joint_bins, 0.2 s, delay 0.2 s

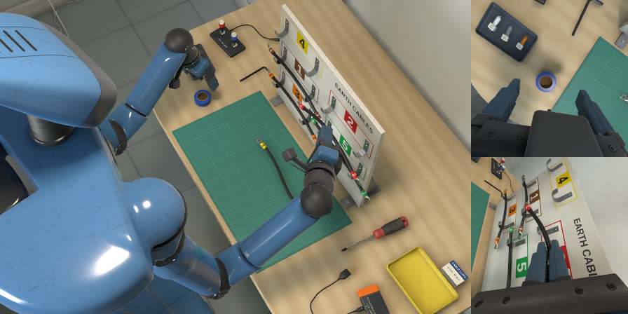R joints 13 10 119 55 -74 66, 602 -155 1083, 73 64 -25, 37 -6 93, 8. L joints 12 14 105 2 -103 1, 552 307 877, 27 3 -96, 20 -98 3, 94. Torso joints 651. Base. Camera -117 -750 2544, 30 40 -86, 78 -62 -2

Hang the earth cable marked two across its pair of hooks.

128 136 113 134 136 127 0 128 128 128 128 128 128 255 128 128 128 128
